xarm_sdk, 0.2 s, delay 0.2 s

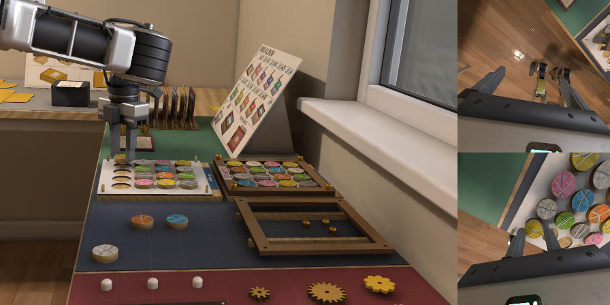R 442 -5 44, 0 0 -100, 29 -96 0, 36. L 324 240 249, 0 0 -100, 0 -100 0, 110. Base. Camera -91 -1027 384, 61 74 -27, 78 -62 7
right.set_servo_cartesian([442.5, -4.9, 44.3, -180.0, 0.2, 16.7])
right.set_gripper_position(280)
left.set_servo_cartesian([324.3, 239.7, 249.4, -180.0, 0.0, 0.0])
left.set_gripper_position(850)
base.move(0.0, 0.0, 0.0)

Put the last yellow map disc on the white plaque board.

right.set_servo_cartesian([441.5, -4.9, 32.0, -180.1, -0.2, 17.5])
right.set_gripper_position(0)
left.set_servo_cartesian([324.4, 239.7, 249.3, -180.0, 0.0, 0.0])
base.move(-0.1, 0.1, 0.0)
